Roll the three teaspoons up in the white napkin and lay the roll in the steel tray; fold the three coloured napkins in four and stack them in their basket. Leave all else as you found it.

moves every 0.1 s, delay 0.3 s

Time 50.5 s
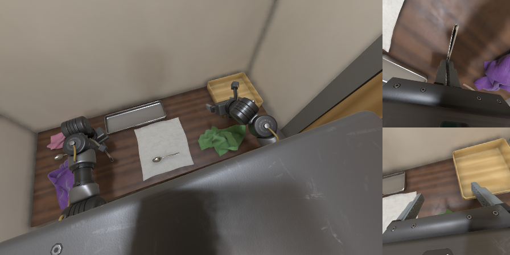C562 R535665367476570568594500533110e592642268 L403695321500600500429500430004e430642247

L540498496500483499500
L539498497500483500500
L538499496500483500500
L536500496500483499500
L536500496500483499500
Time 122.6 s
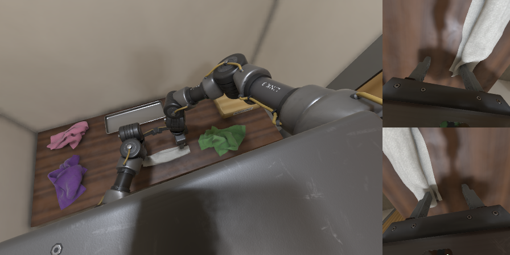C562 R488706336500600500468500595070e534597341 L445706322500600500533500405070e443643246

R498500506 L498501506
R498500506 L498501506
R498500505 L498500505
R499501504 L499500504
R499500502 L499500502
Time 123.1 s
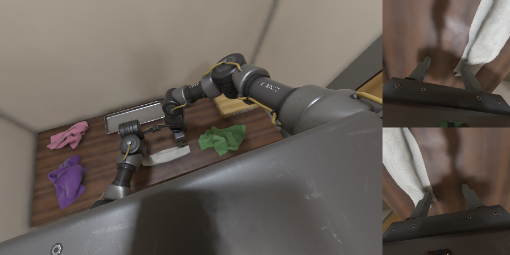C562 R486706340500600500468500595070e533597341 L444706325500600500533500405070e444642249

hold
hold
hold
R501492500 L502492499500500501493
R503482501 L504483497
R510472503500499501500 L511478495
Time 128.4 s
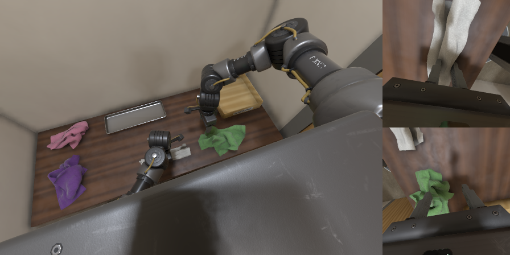C562 R520687350499600500467500594070e568580353 L473706314500600500532500405022e449644242

L498500503500500500495
L498500503500500500495
L498500503e497500501
L499500502500500500497
L499500501
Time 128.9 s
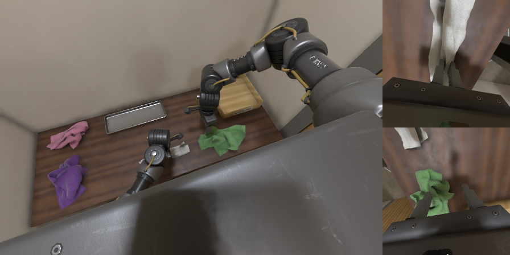C562 R520687350499600500467500594070e568580353 L473706316500600499532499405008e450643243

hold
hold
L500500500500500500497
L500500500500500500504
L500501499500500500504e496500499
Le494500500
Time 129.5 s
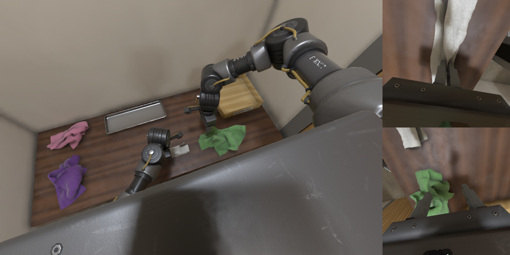C562 R520687350499600500467500594070e568580353 L472706317500600500532500405003e449643243

hold
Le497500504
hold
Le496498507
L500501500e497497509
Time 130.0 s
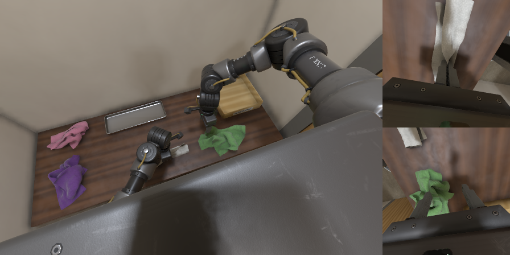C562 R520687350499600500467500594070e568580353 L473706317500600500532500405003e447643244

Le496497511
Le497497510
L499499502
L499498503
L498497505
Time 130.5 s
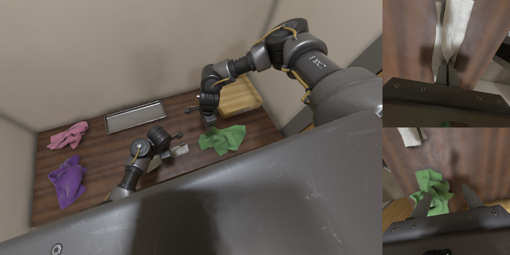C562 R520687350499600500467500594070e568580353 L472706317500600500532500405003e445642248

L498497507
L497497508
L498498508
L497498507501499500500
L497499507
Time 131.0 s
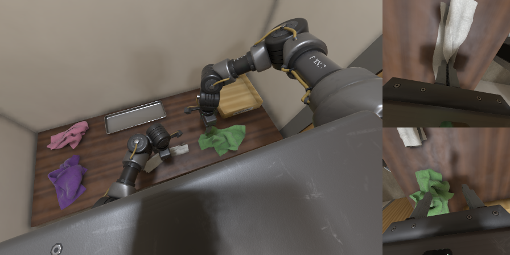C562 R520687350499600500467500594070e568580353 L472705319500600499532499405003e445641251

L497500507
L497500508e496496512
L497501508
L497501508
L498502505
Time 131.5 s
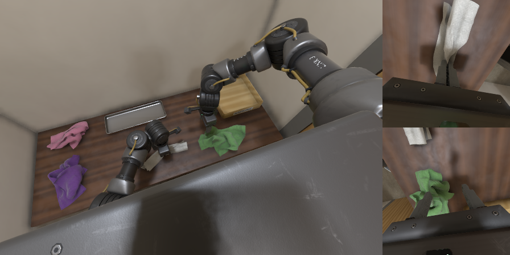C562 R520687350499600500467500594070e568580353 L470704323500600500533500406003e444640255

L499501504
hold
hold
L500500500500500500537
hold
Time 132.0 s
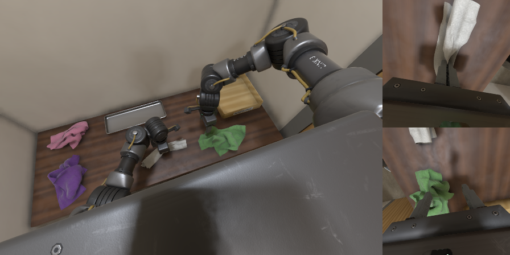C562 R520687350499600500467500594070e568580353 L469705326500600500533500406003e443638258

hold
hold
hold
hold
hold
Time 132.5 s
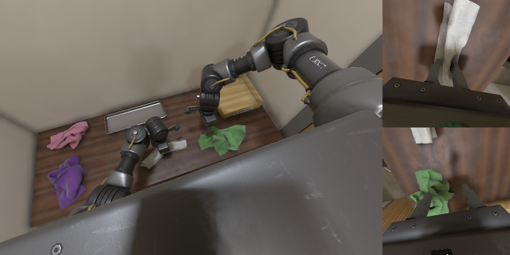C562 R520687350499600500467500594070e568580353 L469705326500600500533500406040e443638258

hold
L500499498500501500518
L500498496
L499497494
L499497494
L499499493
L500503494
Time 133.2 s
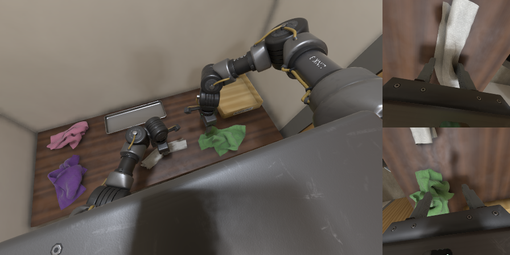C562 R520687350499600500467500594070e568580353 L469704325500600500532500405058e444639256

L500506496
L500507498e498501498
L500508499e499501498
L500508500e499500498
L500507500e499500499
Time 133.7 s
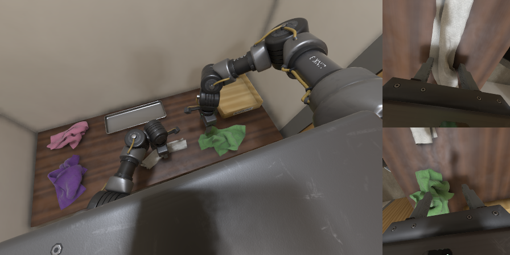C562 R520687350499600500467500594070e568580353 L469705322500600500532500405058e443640254

L500505500e500500499
hold
hold
hold
L500500500500500500493
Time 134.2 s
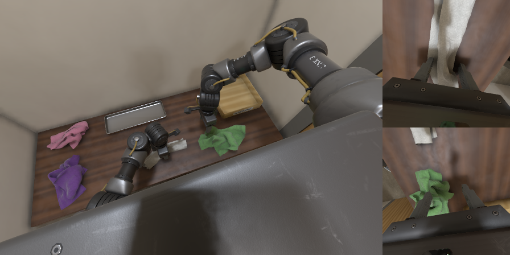C562 R520687350499600500467500594070e568580353 L469709322500600500532500405058e443640253

hold
hold
L500500500500500500493
hold
L500500500500500500493
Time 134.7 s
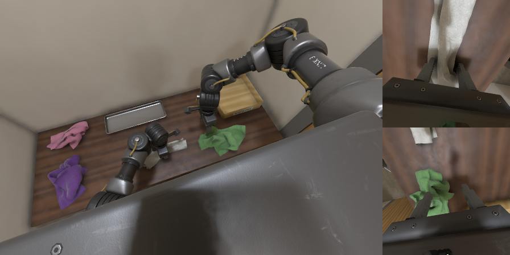C562 R520687350499600500467500594070e568580353 L469709322500600500532500405051e443640253

hold
L500500500500500500493
hold
L500499500500500500493
hold
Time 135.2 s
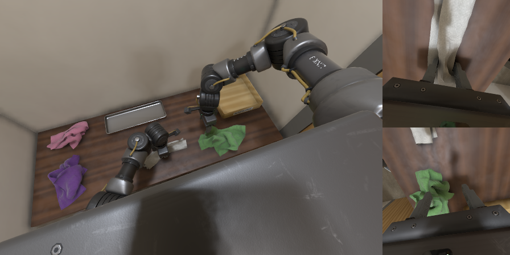C562 R520687350499600500467500594070e568580353 L469709322500600500532500405030e443640253

L500500499500500500493
hold
L500500500500500500494
hold
L500501499500500500496
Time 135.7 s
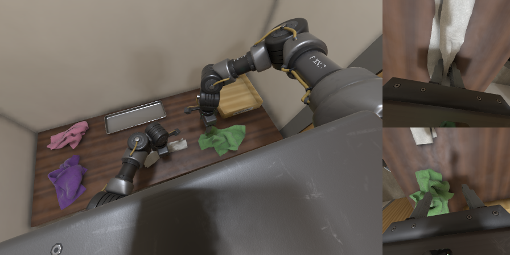C562 R520687350499600500467500594070e568580353 L469709322500600500532500405016e443640253

hold
L499501500500500500497
hold
hold
hold
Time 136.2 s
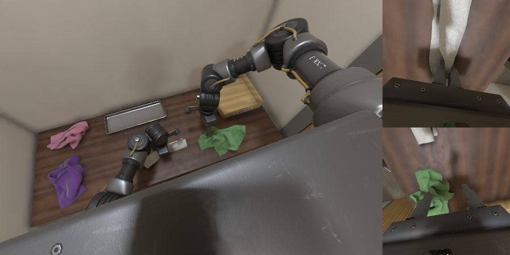C562 R520687350499600500467500594070e568580353 L469709322500600500532500405008e443640253

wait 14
Le503502495
Le506503492
hold
Le506502493
L500500499
L500494499
